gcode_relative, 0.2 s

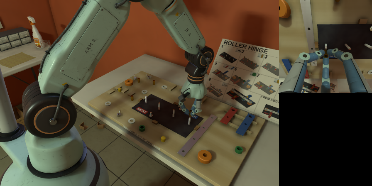R 437 -186 97, 0 0 -100, 53 85 0, 8, tips 0 -11 146, 12 6 146, -10 7 146. Base. Camera -188 -453 650, 62 54 -57, 64 -77 -4

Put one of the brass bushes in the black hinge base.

G91 G1 X-1.7 Y-0.2 Z-2.1 A-0.1 B1.4 C0.0 S0.0
